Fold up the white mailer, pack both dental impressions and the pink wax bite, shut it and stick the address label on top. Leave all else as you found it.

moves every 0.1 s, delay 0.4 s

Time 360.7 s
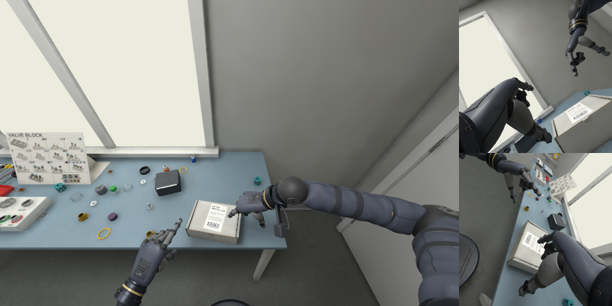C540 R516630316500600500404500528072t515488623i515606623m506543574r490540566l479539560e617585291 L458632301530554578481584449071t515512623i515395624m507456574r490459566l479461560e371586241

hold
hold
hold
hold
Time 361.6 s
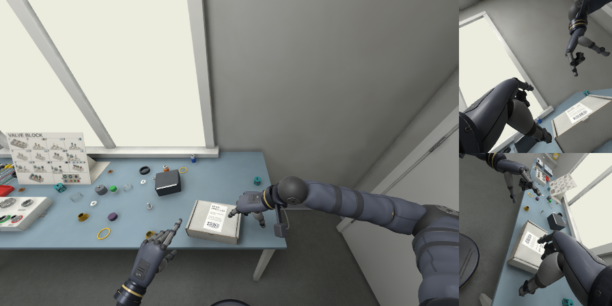C540 R516630316500600500404500528072t515488623i515606623m506543574r490540566l479539560e616585291 L458632301530554578481584449071t515512623i515395624m507456574r490459566l479461560e370586241

hold
hold
hold
hold
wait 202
done
